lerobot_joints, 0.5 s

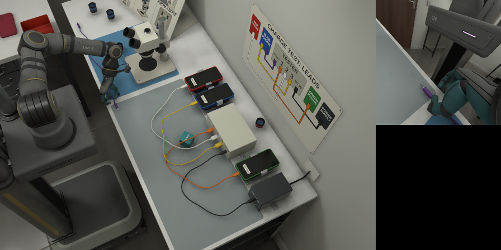R joints -86 85 -58 93 53 89 171, 298 157 20, 11 -36 -93, -93 -37 3, 11, tips 14 23 90, 15 56 92, 6 37 63. Torso joints 586. Base. Camera 216 -747 1300, 22 45 -87, 90 -43 0
{"j1.pos": -86.1, "j2.pos": 85.2, "j3.pos": -57.6, "j4.pos": 92.8, "j5.pos": 53.2, "j6.pos": 88.6, "j7.pos": 171.4, "grip.pos": 13, "thumb_x.pos": 14.1, "thumb_y.pos": 23.0, "thumb_z.pos": 90.1, "index_x.pos": 14.6, "index_y.pos": 56.0, "index_z.pos": 91.5, "middle_x.pos": 5.6, "middle_y.pos": 36.7, "middle_z.pos": 62.6, "t1.pos": 585.6, "forward.pos": 0.0, "left.pos": 0.0, "turn_left.pos": 0.0}

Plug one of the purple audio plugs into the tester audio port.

{"j1.pos": -83.3, "j2.pos": 88.1, "j3.pos": -55.6, "j4.pos": 90.6, "j5.pos": 54.2, "j6.pos": 86.3, "j7.pos": 170.7, "grip.pos": 13, "thumb_x.pos": 14.2, "thumb_y.pos": 22.7, "thumb_z.pos": 90.2, "index_x.pos": 14.6, "index_y.pos": 55.8, "index_z.pos": 90.9, "middle_x.pos": 5.6, "middle_y.pos": 36.8, "middle_z.pos": 61.9, "t1.pos": 585.6, "forward.pos": 0.0, "left.pos": 0.0, "turn_left.pos": 0.0}
